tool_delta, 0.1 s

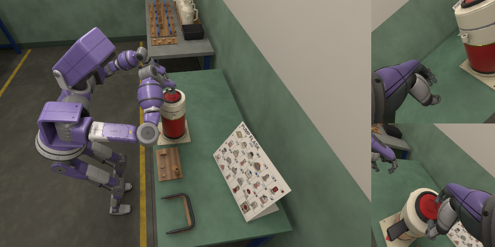R -101 774 898, -1 100 -1, 78 1 62, 31, tips 16 16 110, 15 80 112, 7 44 73, -10 40 66. L -169 888 1176, 0 100 0, -100 0 3, 33, tips 15 -22 124, 24 -71 126, 7 -71 126, -10 -41 66. Base. Camera 1122, 0 75 67, 100 0 0

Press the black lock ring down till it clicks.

R501525494499500500520t500483515i500513514m500500500 L500500500500500500499t500500500i500500500m500500500r500500499 B500500500
